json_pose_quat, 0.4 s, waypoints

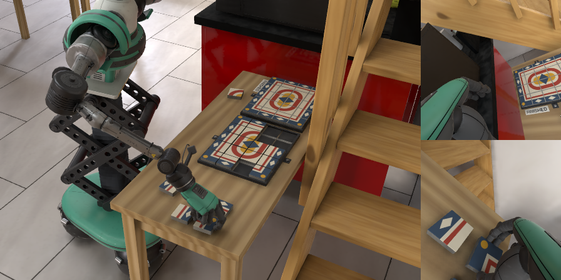R 466 -595 25, 0 0 -100, 96 -28 0, 50, tips 15 14 124, 24 79 125, 6 79 125, -10 40 63, -21 39 57. L 479 275 382, 0 0 -100, -100 0 0, 96, tips 15 12 123, 21 -106 124, 4 -106 125, -13 -107 122, -28 -104 102. Camera 625 -1619 1081, -12 79 -60, 99 15 1
{"right": {"position": [0.466, -0.595, 0.025], "rotation": [0.000, 0.799, 0.601, 0.000], "gripper": 0.050, "thumb": [0.015, 0.014, 0.124], "index": [0.024, 0.079, 0.125], "middle": [0.006, 0.079, 0.125], "ring": [-0.010, 0.040, 0.063], "little": [-0.021, 0.039, 0.057]}, "left": {"position": [0.479, 0.275, 0.382], "rotation": [0.001, 0.707, -0.707, 0.000], "gripper": 0.096, "thumb": [0.015, 0.012, 0.123], "index": [0.021, -0.106, 0.124], "middle": [0.004, -0.106, 0.125], "ring": [-0.013, -0.107, 0.122], "little": [-0.028, -0.104, 0.102]}}

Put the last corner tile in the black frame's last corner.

{"right": {"position": [0.485, -0.556, 0.057], "rotation": [-0.001, 0.799, 0.601, -0.004], "gripper": 0.035, "thumb": [0.017, 0.046, 0.116], "index": [0.022, 0.062, 0.122], "middle": [0.006, 0.063, 0.121], "ring": [-0.009, 0.040, 0.059], "little": [-0.020, 0.039, 0.054]}, "left": {"position": [0.478, 0.275, 0.382]}}
